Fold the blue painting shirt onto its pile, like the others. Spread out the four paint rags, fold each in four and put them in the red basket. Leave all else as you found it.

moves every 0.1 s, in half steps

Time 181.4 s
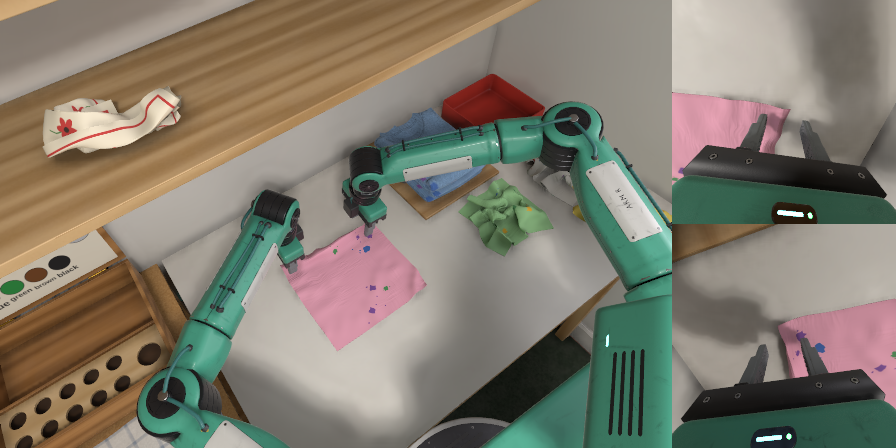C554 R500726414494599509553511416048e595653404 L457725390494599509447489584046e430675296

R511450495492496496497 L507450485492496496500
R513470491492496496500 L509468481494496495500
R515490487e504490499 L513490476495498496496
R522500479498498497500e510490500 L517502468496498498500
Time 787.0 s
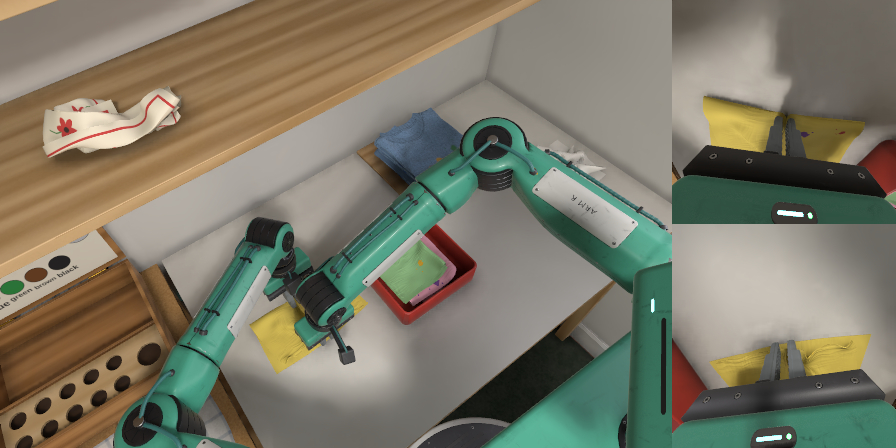C554 R478732345494600507421500439011e556642385 L462731366510599487580500560006e426671285

R503508500499500498494
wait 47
R502506499 L500506497
hold
hold
R502504499 L502504499
hold
hold
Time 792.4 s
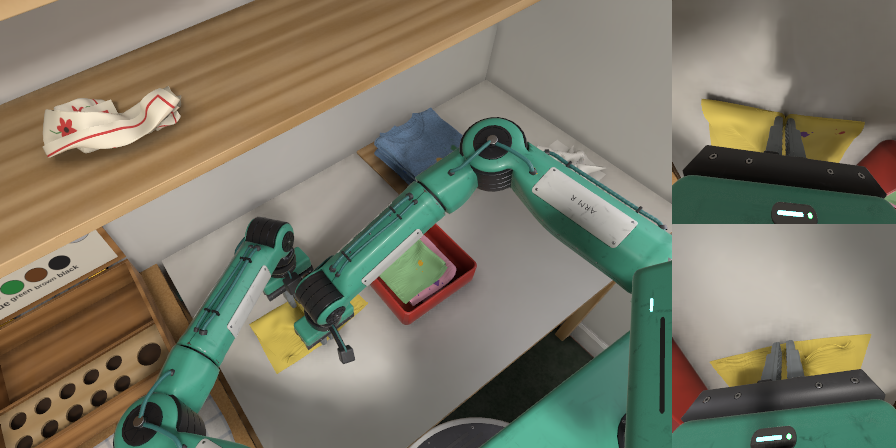C554 R478732345495600507420500439008e556642385 L462731366510599487580500560006e426671285

R503502498500500500508
R502498499501500502514
R503490500 L500500497
R503482500500500500512 L500496497
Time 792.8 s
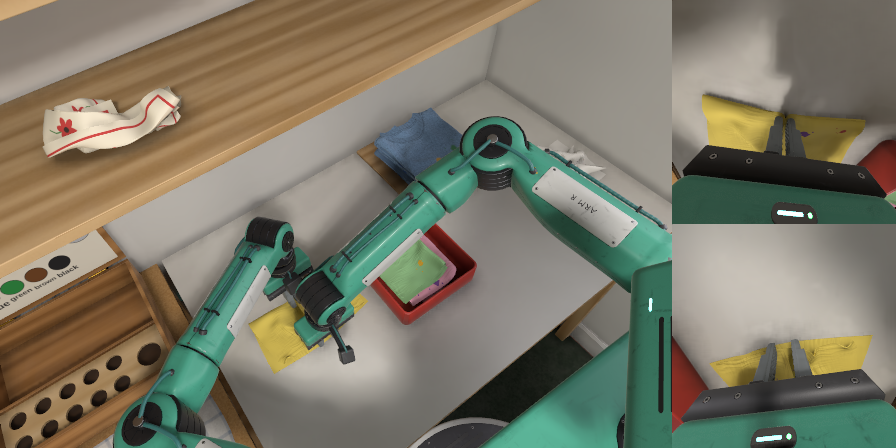C554 R478731345495600507420500439022e556641385 L462731366510599487580500560006e426671285

R502476499 L502488499
R502474499500500500510 L504478499
R500478500 L504474499
R500484500 L502474499
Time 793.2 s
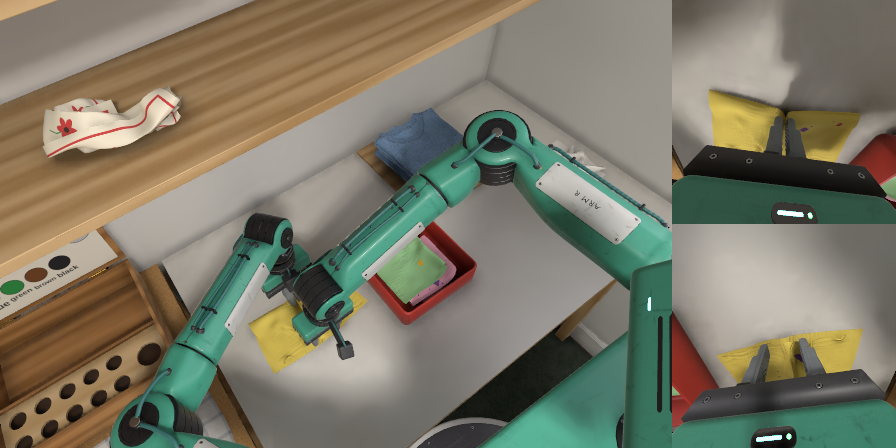C554 R478726345495600507420500439044e557638385 L462727366510599486580500560006e426670285

R500494500 L500478500e498480504
L502484499e499482506
Le501494504
hold
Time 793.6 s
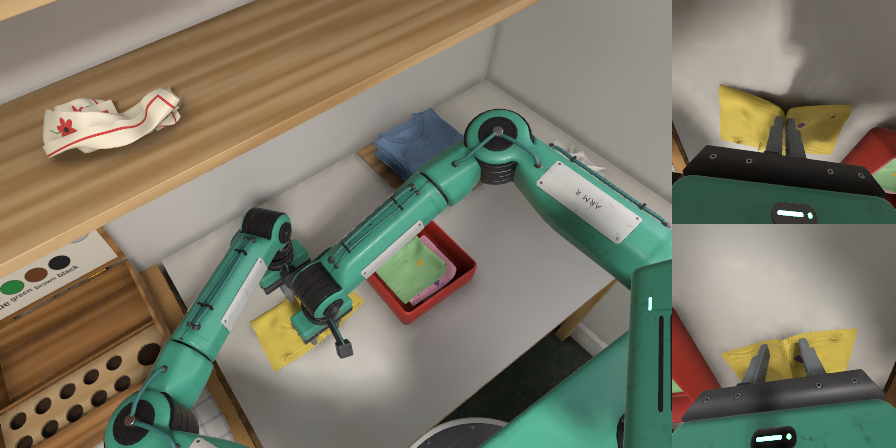C554 R478725345495600507420500439044e557638385 L462723365510599486580500560006e425667285

hold
hold
R501506502501500502500
R501512504502500503500
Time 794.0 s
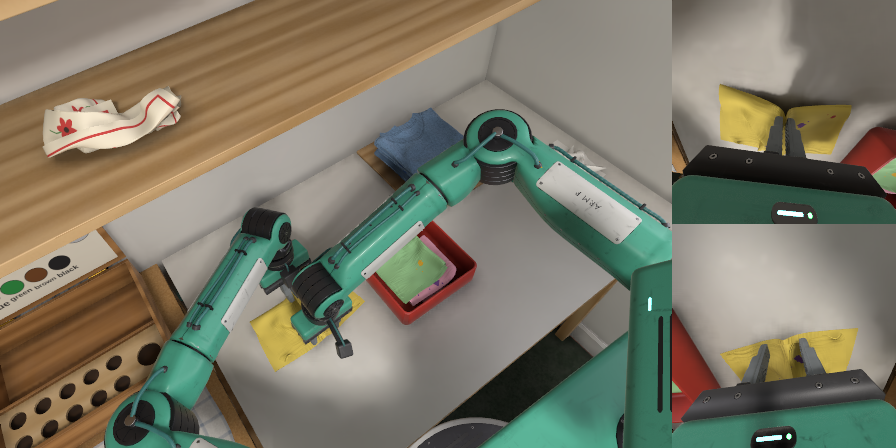C554 R478726345494600508420500439044e557638385 L462723365510599486580500560006e425667285

R499518506505500504500
R497522507505500504500
R498526504505498504500
R501526502e495504496
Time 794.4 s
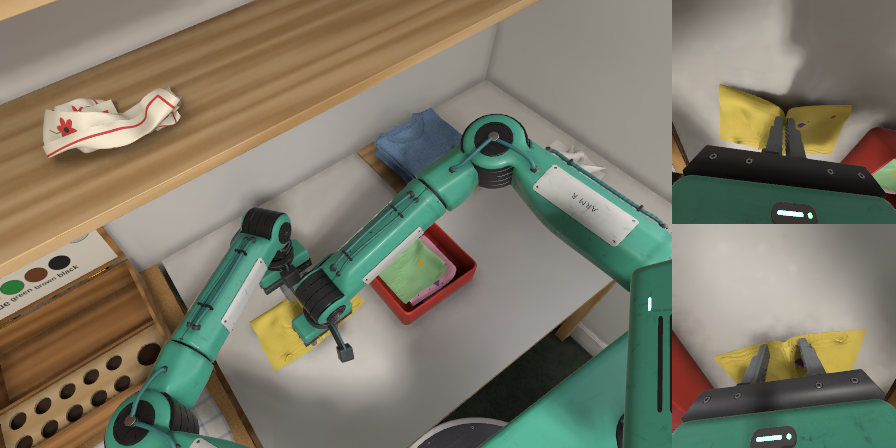C554 R477730346492599511421500439044e556640385 L462723365510599486580500560006e425667285

R503522500501500502500e495502496
R502514499e496508498
R503510498
hold
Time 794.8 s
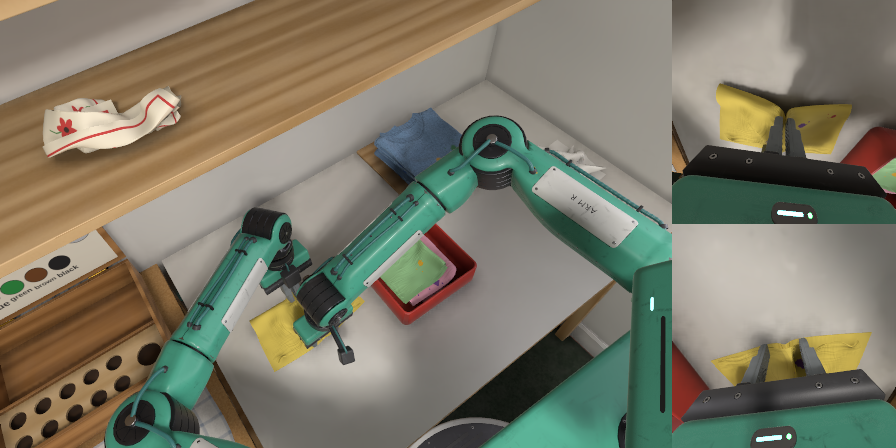C554 R477732347491599512421500439044e555640384 L462723365510599486580500560006e425667285

R504508499500500500495
hold
hold
hold
